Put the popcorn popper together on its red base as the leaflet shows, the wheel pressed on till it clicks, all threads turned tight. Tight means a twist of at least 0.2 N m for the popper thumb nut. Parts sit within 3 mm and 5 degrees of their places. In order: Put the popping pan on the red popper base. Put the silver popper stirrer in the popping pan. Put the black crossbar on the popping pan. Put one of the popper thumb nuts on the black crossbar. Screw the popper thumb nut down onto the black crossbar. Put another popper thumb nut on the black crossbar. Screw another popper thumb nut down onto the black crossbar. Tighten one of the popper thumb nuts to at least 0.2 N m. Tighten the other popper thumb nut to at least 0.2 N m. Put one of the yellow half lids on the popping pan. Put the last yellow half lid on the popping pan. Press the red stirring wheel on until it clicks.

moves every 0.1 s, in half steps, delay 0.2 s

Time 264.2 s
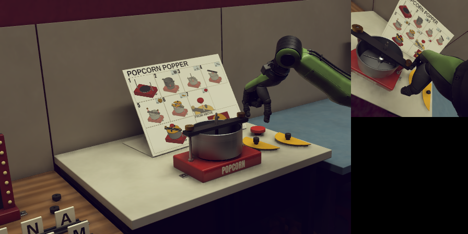C516 R554593570500600500444500583043t515507624i514586626m507543574r490540566e633582551

R500500500
hold
R499500496i500502499
hold
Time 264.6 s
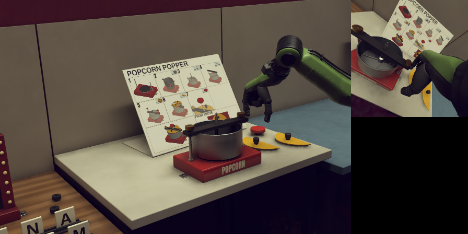C516 R554593570500600500444500583043t515507624i515586626m507543574r490540566e633582551

R497500499i500502500
R502498499
R506498500500504500500
R505498509500506500500
R494498524500506500500i500499500
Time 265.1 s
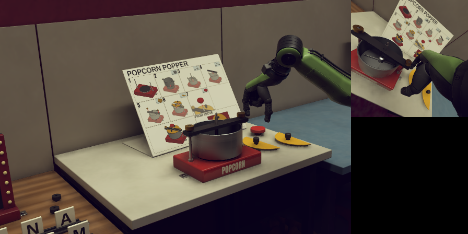C516 R554592570500600500444500583044t515507624i515587625m507543574r490540566e633582551

R479498529
R467500525500498500500
R461500517500492500500
R463500510503488501500
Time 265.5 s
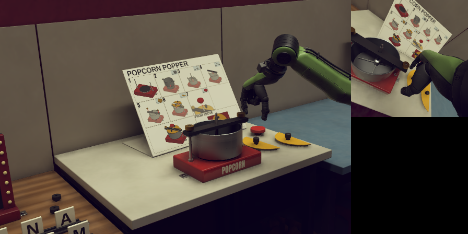C516 R552592574500600500447500585044t515507624i515587625m507543574r490540566e631580552

R469500507503488503500
R479502512506490504500
R487500511506494504500
hold
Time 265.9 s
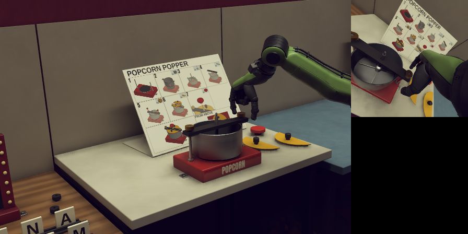C516 R544592577499600502440498580043t515507624i515587625m507543574r490540566e626577551

hold
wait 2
R501500502
hold
hold
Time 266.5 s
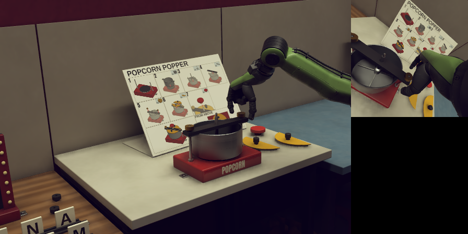C516 R544593578497600503439496579043t515507624i515587625m507543574r490540566e627577551

R500500500
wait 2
Rt500506500i500495500
hold
Ri500495500
Rt500504500i500495500
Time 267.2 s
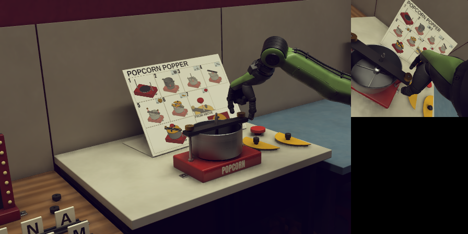C516 R544593578498600503439496579037t515511624i515583625m507543574r490540566e627577551

Ri500495500
Rt500504500i500495500
Rt500504500i500495500
Rt500504500i500495500
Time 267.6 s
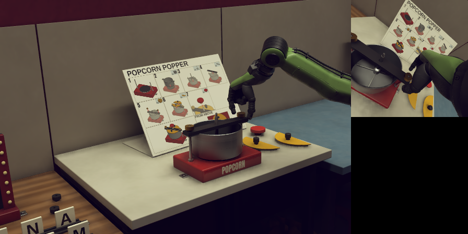C516 R544593578498600503439496579031t515514624i515578625m507543574r490540566e627577551

Rt500504500i500495500
Rt500504500i500495500
Rt500504500i500495500
Rt500504500i500495500
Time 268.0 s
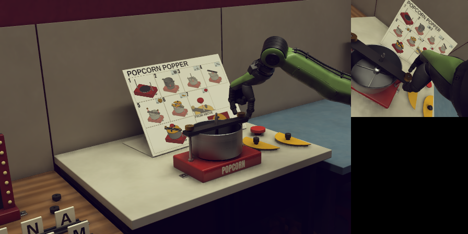C516 R544593578498600503439496579023t515519624i515572625m507543574r490540566e627577551

Rt500504500i500495500
Rt500504500i500495500
Rt500504500i500494500
Rt500504500i500499500
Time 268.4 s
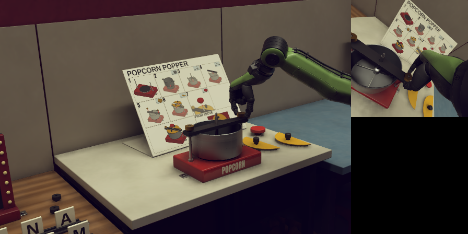C516 R544593578498600503439496579016t515524624i515566626m507543574r490540566e627577551

Rt500504500
Rt500504500
Rt500501500
Rt500503499i501492498m500500499
Rt501508498i502487497m500500497r500500497
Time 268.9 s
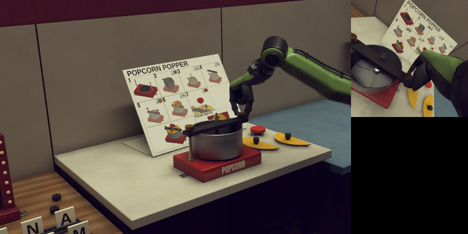C516 R544593578498600503439496579011t515528624i515566626m507543574r490540566e627577551

Rt501512497i502484496
Ri502486496m500500497r500500497
R499500498m500500497r500500497
Rm500500497
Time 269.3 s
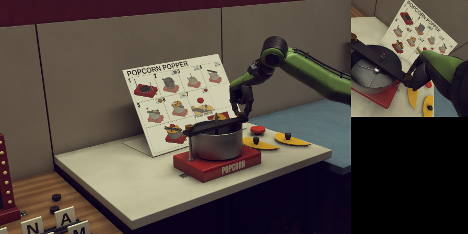C516 R544593578497600503439496579009t515529624i515563626m507544571r490540562e627577551

Rm500500497r500501497
hold
Rt502521492i504478491m500500497r500501497
Rt504533485i507467483m500500497r500501498
Rt504536483i507464481m500500497r500501498
Rt504537483i507463480m500501498
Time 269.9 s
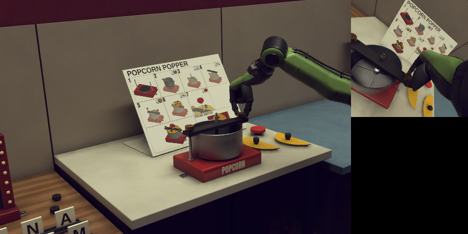C516 R544593578498600503439496579008t515530624i516563626m507544566r490542558e627577551

Rm500501498r500501499
hold
hold
Rt515535483
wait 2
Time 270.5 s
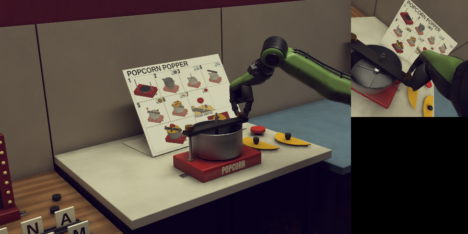C516 R544593578498600503439496579008t516530624i516562625m507545563r490543556e627577551

Rt509535483
Rt507534484i506464481
Rt505516490
Rt501504497i503482491
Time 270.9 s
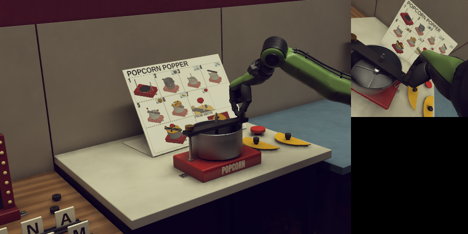C516 R543593579497600504439495579000t532549617i516559625m507545563r490543556e627577551

Rt498503499
Rt495501500
hold
hold
